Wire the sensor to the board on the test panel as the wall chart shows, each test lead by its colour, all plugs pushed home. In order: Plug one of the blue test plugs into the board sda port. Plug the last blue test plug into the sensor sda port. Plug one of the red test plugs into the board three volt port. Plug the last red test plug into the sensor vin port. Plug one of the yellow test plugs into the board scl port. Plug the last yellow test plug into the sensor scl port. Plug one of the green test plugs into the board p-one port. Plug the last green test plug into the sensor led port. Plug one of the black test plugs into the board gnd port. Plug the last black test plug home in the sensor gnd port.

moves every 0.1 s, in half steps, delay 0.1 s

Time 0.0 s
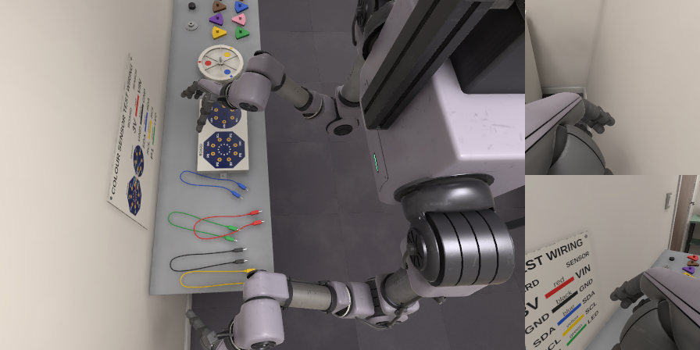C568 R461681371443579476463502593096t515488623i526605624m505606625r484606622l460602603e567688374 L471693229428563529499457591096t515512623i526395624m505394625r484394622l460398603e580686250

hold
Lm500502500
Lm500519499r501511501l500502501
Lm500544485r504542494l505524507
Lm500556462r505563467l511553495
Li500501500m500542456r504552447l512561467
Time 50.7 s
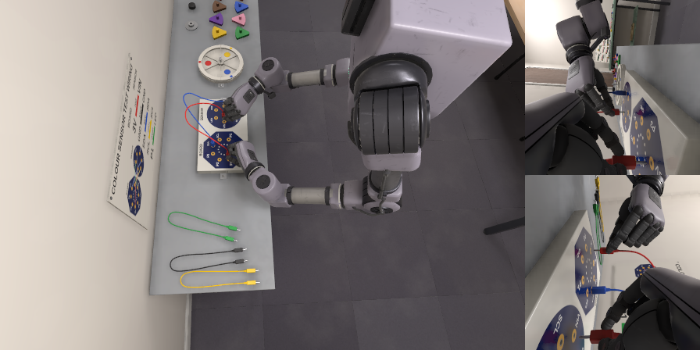C568 R478736404421561496486475404000t515536624i521557625m505545563r488543556l472540552e591686422 L485735365426562527487525404001t515465624i521443625m505455563r488457556l472460551e586682314

hold
hold
hold
hold
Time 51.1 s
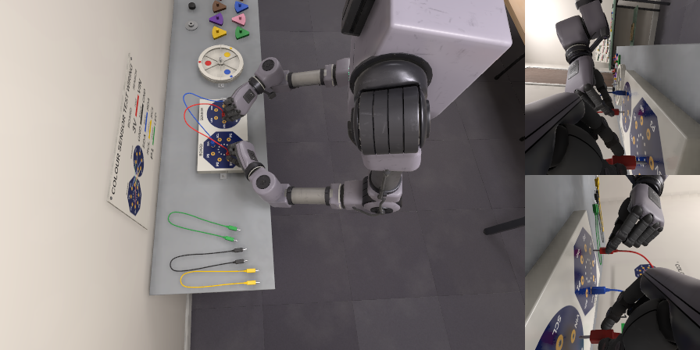C568 R478735404421561496486475404000t515536624i521557625m505545563r488543556l472540552e592686422 L485735365426562527487525404001t515465624i521443625m505455563r488457556l472460551e586682314

R499504498 L498502501
R499510498 L497506502
R499512498 L497508502
R500510500 L500508500
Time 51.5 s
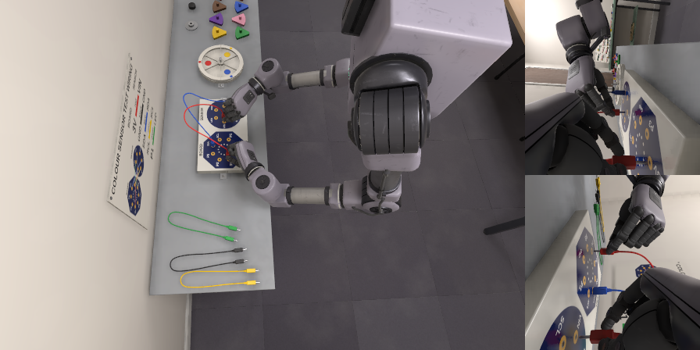C568 R478737404421561496486475404000t515536624i521557625m505545563r488543556l472540552e591686422 L484736365426562527487525404001t515465624i521443625m505455563r488457556l472460551e586682314

R500508500 L502508499
R501508502 L503508498
hold
L502504499
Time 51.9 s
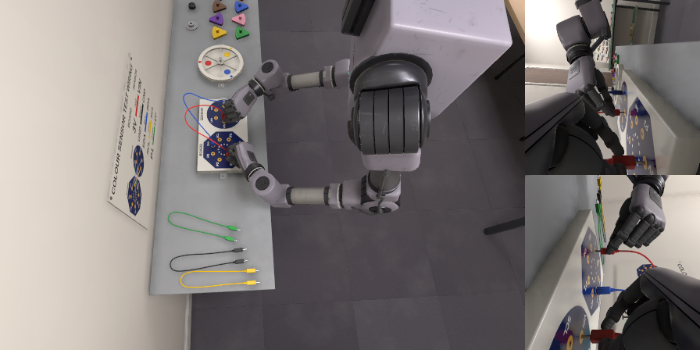C568 R478738404421561496486475404000t515536624i521557625m505545563r488543556l472540552e590686422 L484738365426562527486525404001t515465624i521443625m505455563r488457556l472460551e586683315

Rt503509497i499491497 L502502499
Rt503510497i499489496l500500499 Lt502492498i499508497
Rt503512496i499488495 Lt502490497i499510496
Rt503513495i499486494 Lt502493498i499508497
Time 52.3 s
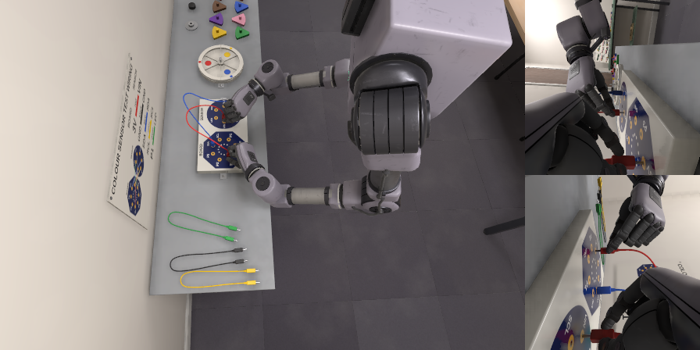C568 R478738404421561496486475404000t515536624i521557625m505545563r488543556l472540551e591686422 L485738365426562527487525404001t515465624i521443625m505455563r488457556l472460551e586682315

Rt503515495i498484494
Rt504516494i499484493 Li499507498
hold
hold
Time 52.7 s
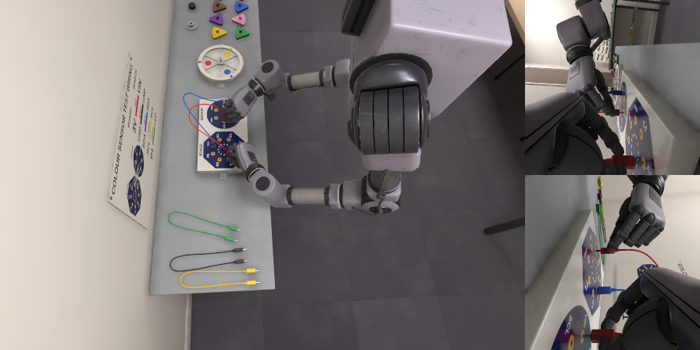C568 R478738404421561496486475404000t515537624i521557625m505545563r488543556l472540551e591686422 L485738365426562527487525404001t515464624i521443625m505455563r488457556l472460551e586682315

hold
R501508502497500499500t504519493i498481492 L500508496503500501500t502491498i499510497r500501501
R500514504495500499500t505526489i498474487 L499514494506500499500t503488496i499513495
R500516504493500500500t506527488i498473486 L499516494506500499500t503486496i499515494
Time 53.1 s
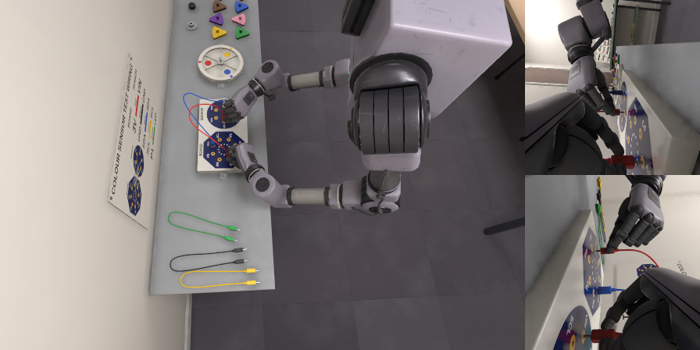C568 R478739404421561495486473405000t514537623i521557625m505545563r488543556l472540551e590686422 L485739364426561527487526405000t514464624i521443626m505455563r488457556l472460551e586683314

R500514504493500500500t506526488i498472485 L501514497506500499500t504484494i498518492r500499499
R501514506 L501512497t504481493i498521490m500500499
R500516504 L500514496t505480491i498523488
R500516504 L498512497499500498500t507478491i498525487
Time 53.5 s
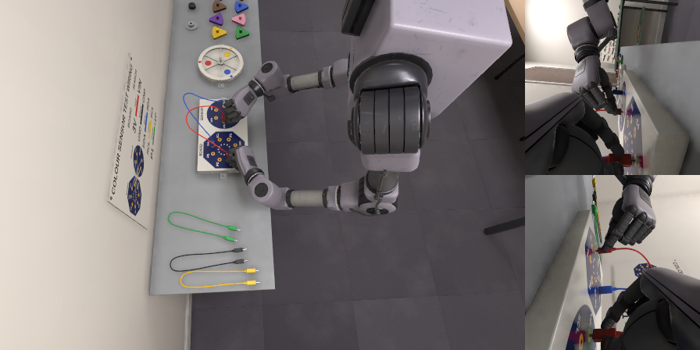C568 R478740404421561492486469406000t513539623i521558625m505545563r488543556l472540551e589686423 L484740363426561530487530406000t512461623i521444625m505455563r488457556l472460551e584683314

R501516506 L499512498t508477490i498527485
Rt509523490 L498514497
R499510505
R499510503 L500514500t506477489
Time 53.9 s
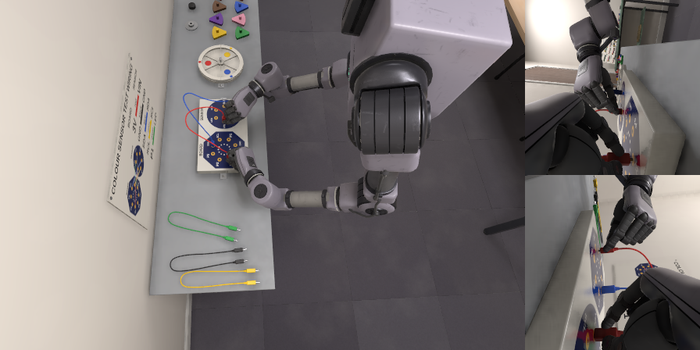C568 R479742405421561492486469406000t513540623i521558626m505545563r488543556l472540551e588686423 L484741363427561531486531406000t512459622i521443625m505455563r488457556l472460551e583683314

R500510500 L501514502
hold
hold
hold
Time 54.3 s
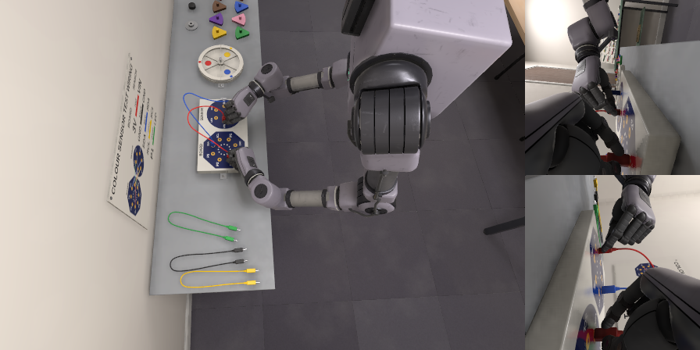C568 R478742405421561492486469406000t513540623i521558626m505545563r488543556l472540551e588686423 L485742364427561530487531406000t510459622i521443625m505455563r488457556l472460551e583683314

hold
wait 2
R500506500t505512496i498484494 L497502499t505488496i499515494
R500502500t500499500i500499500 L498500501t500499500i500501500
Ri500501500 Lt500501500i500499500
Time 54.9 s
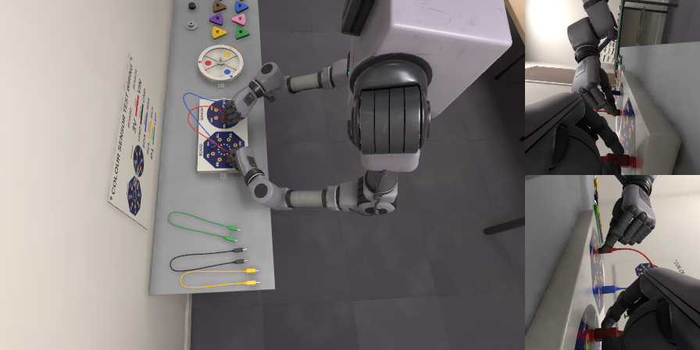C568 R479742404421561492486469406000t513539623i521559626m505545563r488543556l472540551e588686423 L485742364427561530487531406000t510460623i521442626m505455563r488457556l472460551e583683314

R501500502 L500500500
R508492502t501500500i500500499 L508492498t501500499i500500499
R519484500t501499500i500500499 L517484494t501500500
R532472499t500494500i500503499m500500501 L531472493t500505500i500496500m500500501
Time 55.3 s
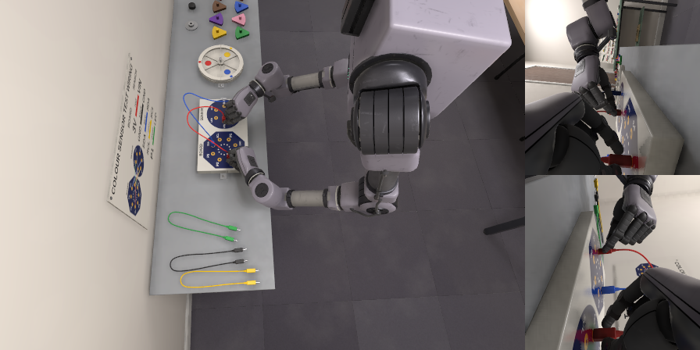C568 R480741405421561492486470406000t513538623i522562626m505545563r488543556l472540551e589686423 L486741363427561530487530406000t510462623i522440626m505455563r488457556l472460551e584683314

R540462501t501492501i500505500m500499505r500498504l500499504 L538462493t502508501i500494500m500501505r500502504l500501504
R546450502t501493501i500503500m500498507r500499505 L540448497t503508501i500495500m500501506r500501505
R549442503t502495501m500498508r500499505l500499505 L539436499t504505501i500498500m500500506r500501505l500501504
R550436502m500500506r500499505l500499505 L538432500t503503501m500500506r500501506l500501504
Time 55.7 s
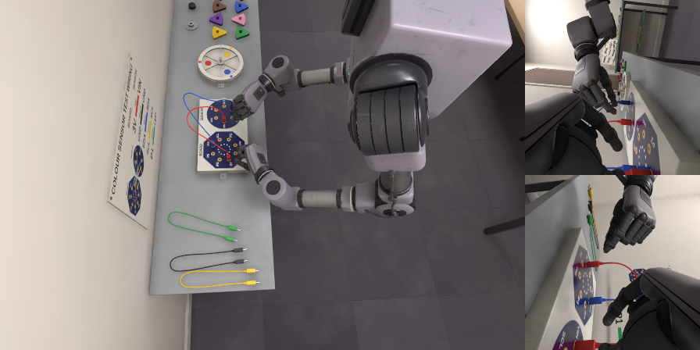C568 R488732405422562493485470406008t514531624i522565625m505543569r488542560l473539554e599684424 L493732362427562529487530405009t512469623i522435625m505456568r488458560l473461555e593679312

R550434502r500499504 L536434502m500501505l500501504
R539450502m500501502r500498504l500499503 L524452502m500501504r500501504
R524466502 L514470501t501500500r500501502
R510484501m500500501 L505488501
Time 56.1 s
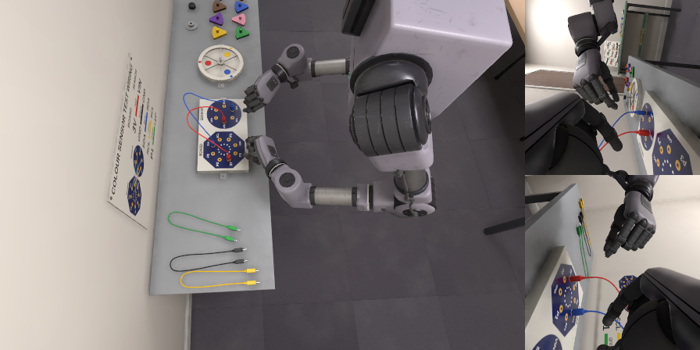C568 R498720405422562493485470406010t515529624i522564625m505544573r489540565l473538559e612679426 L500720362427562529487530405011t514472624i522435625m505457573r489459565l473462559e603674311

hold
hold
hold
B500501500
B499505502
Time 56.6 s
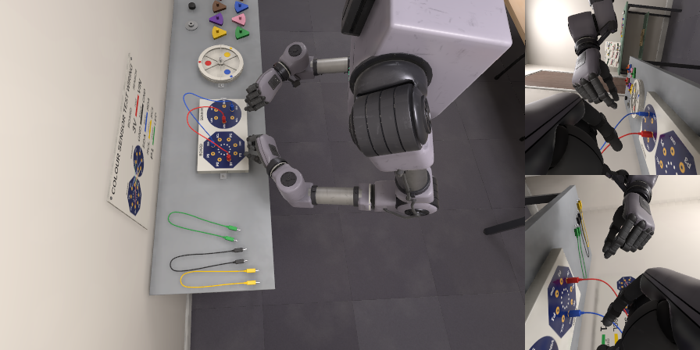C568 R498719405421561492486470406010t515529624i522564625m505544574r489540566l473538559e613678427 L500719362427561530487530405011t515471624i522435625m505457574r489460566l473462559e604673311

B496514504
B494524508
B491534511
B489543513
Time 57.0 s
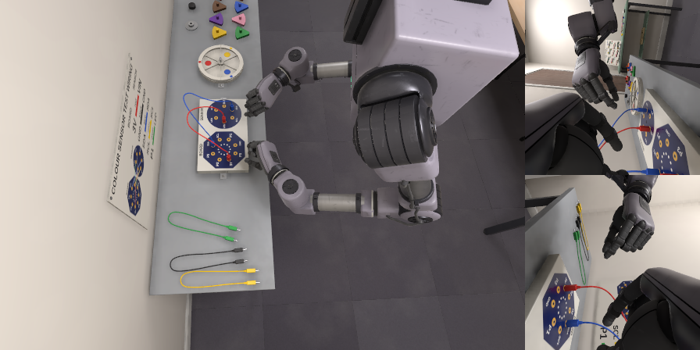C568 R498719397422561491487470405010t515529624i522564625m505544574r489540566l473538559e613678422 L501719355426562528488530405011t515471624i522435625m505457574r489460566l473462559e605673306

B487551515
B485558518
B484563520
B483566520
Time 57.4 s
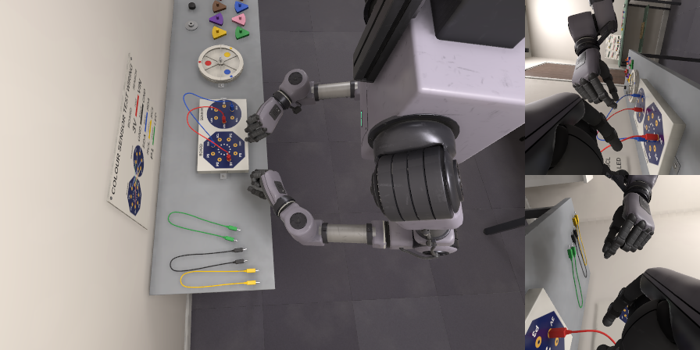C568 R499719372422561487492470405010t515529624i522564625m505544574r489540566l473538559e613678403 L504719329425561525493530405011t515471624i522435625m505457574r489460566l473462559e610673287

B482569521
B481571522
B482568521
B482567521
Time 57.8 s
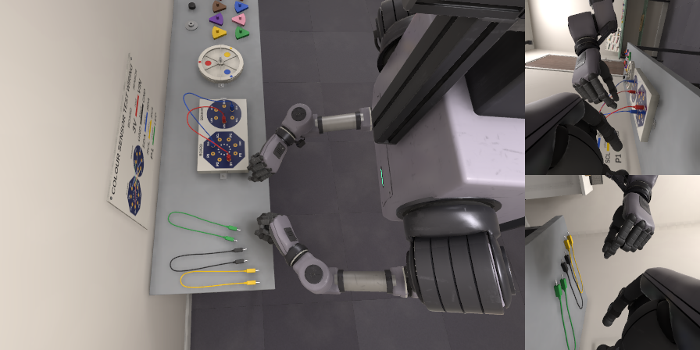C568 R503719338423561483497470405010t515529624i522564625m505544574r489540566l473538559e614678377 L510719295424561520498530405011t515471624i522435625m505457574r489460566l473462559e618673260

B484563520
B485557518
B487550516
B489542513
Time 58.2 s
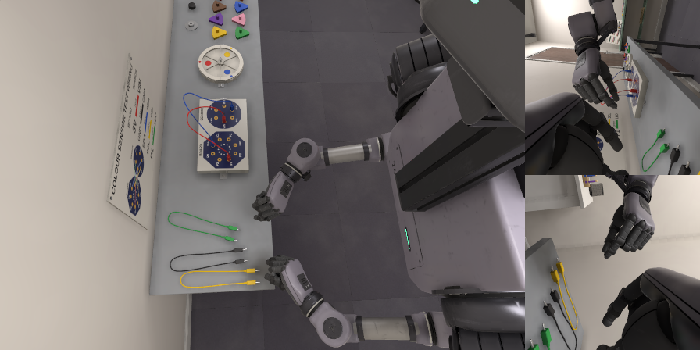C568 R508719308424561479502470405010t515529624i522564625m505544574r489540566l473538559e617678352 L517719266423561516504530405011t515471624i522435625m505457574r489460566l473462559e627673236

B492534510
B494524507
B497513504
hold
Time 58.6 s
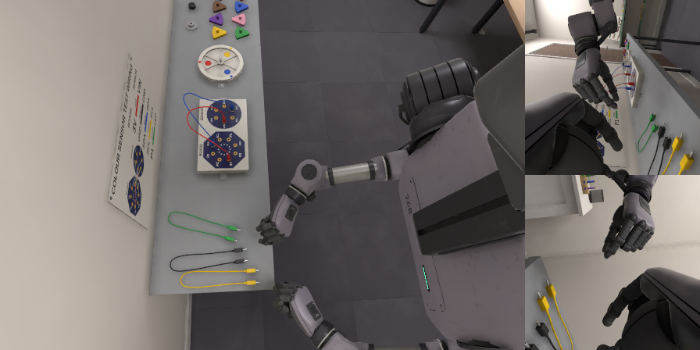C568 R511719293425561477505470405010t515529624i522564625m505544574r489540566l473538559e619678338 L521719251422561514506530405011t515471624i522435625m505457574r489460566l473462559e633673223

hold
hold
hold
hold
